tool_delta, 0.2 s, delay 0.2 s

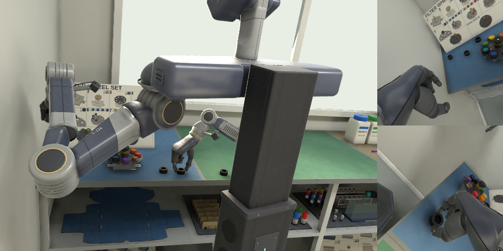R 37 592 1207, 0 100 0, -89 0 -45, 18, tips 15 23 125, 15 69 126, 7 43 74, -10 40 66, -21 39 60. L -367 397 981, 0 100 -1, 47 0 -88, 26, tips 15 -18 125, 15 -75 125, 7 -43 74, -10 -40 66, -22 -39 60. Base. Camera 613, 4 32 95, 99 -11 0

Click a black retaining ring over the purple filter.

R500501479500500498484t501514497i502487496m500500497r500500497l501500497 L500500500t500500500i500501500m500500500r500500500l500500499 B500500500
